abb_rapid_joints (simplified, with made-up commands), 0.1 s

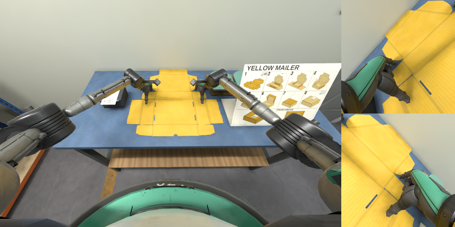R joints 49 27 -51 64 40 -54 19, 620 -180 15, -8 -2 -100, 98 18 -8, 72, tips 15 -12 123, 15 106 124, 6 44 74, -10 40 66, -22 39 60. L joints 58 25 -68 63 43 -51 32, 620 126 15, -8 1 -100, -98 17 8, 72, tips 15 12 123, 15 -106 124, 6 -43 74, -10 -40 66, -22 -39 60. Torso joints 319. Base. Head -1 52. Camera 99 -1 564, 58 -1 -82, -1 -100 0
T_ROB_R: MoveAbsJ [49.1,26.9,-51.4,64.4,39.5,-54.1,18.9], v10, fine, tool0;
T_ROB_R: g_MoveTo 71.9;
T_ROB_R: Set_thumb [15.1,-12.3,123.0];
T_ROB_R: Set_index [14.8,105.7,123.5];
T_ROB_R: Set_middle [6.1,43.6,74.2];
T_ROB_R: Set_ring [-9.9,40.0,66.0];
T_ROB_R: Set_little [-21.5,38.6,59.9];
T_ROB_L: MoveAbsJ [57.7,24.7,-68.1,62.7,43.1,-51.4,31.7], v10, fine, tool0;
T_ROB_L: g_MoveTo 71.9;
T_ROB_L: Set_thumb [15.1,12.3,123.0];
T_ROB_L: Set_index [14.8,-105.8,123.5];
T_ROB_L: Set_middle [6.3,-43.4,74.4];
T_ROB_L: Set_ring [-9.9,-39.9,66.2];
T_ROB_L: Set_little [-21.5,-38.8,59.7];
Set_torso [318.6];
Set_base [0.0,0.0,0.0];
Set_head [-0.6,51.7];

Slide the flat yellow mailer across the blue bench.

T_ROB_R: MoveAbsJ [48.6,26.3,-51.8,65.2,38.3,-54.3,20.4], v80, fine, tool0;
T_ROB_R: g_MoveTo 71.6;
T_ROB_R: Set_thumb [14.9,-12.0,123.1];
T_ROB_R: Set_index [15.9,105.6,124.2];
T_ROB_R: Set_middle [6.2,43.5,74.7];
T_ROB_R: Set_ring [-9.7,39.9,66.8];
T_ROB_R: Set_little [-21.3,38.6,59.7];
T_ROB_L: MoveAbsJ [57.4,23.8,-68.3,62.9,41.9,-51.7,33.1], v80, fine, tool0;
T_ROB_L: g_MoveTo 72.0;
T_ROB_L: Set_thumb [15.1,12.0,123.1];
T_ROB_L: Set_index [15.5,-105.7,124.2];
T_ROB_L: Set_middle [6.0,-43.1,74.2];
T_ROB_L: Set_ring [-9.9,-39.9,66.0];
T_ROB_L: Set_little [-21.2,-39.0,59.8];
Set_base [0.0,-0.1,0.0];
